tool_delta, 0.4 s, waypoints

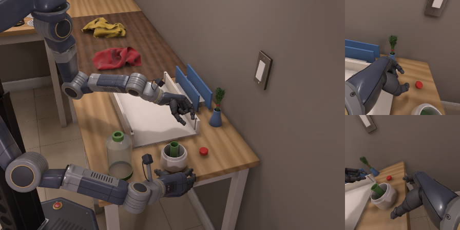R 40 874 831, -1 50 86, 100 0 1, 96, tips 15 -12 123, 21 106 124, 4 106 125, -13 107 122, -28 104 102. L 90 827 1061, 52 69 -50, -72 4 -69, 18, tips 16 -24 124, 16 -70 124, 7 -44 73, -10 -40 64, -21 -39 59. Base. Camera 939, 2 61 80, 100 -4 0

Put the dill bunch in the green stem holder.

R500500500500500500500 L484424488537508466504t499503501i499498501m500500501r500500502l500500501 B500500500
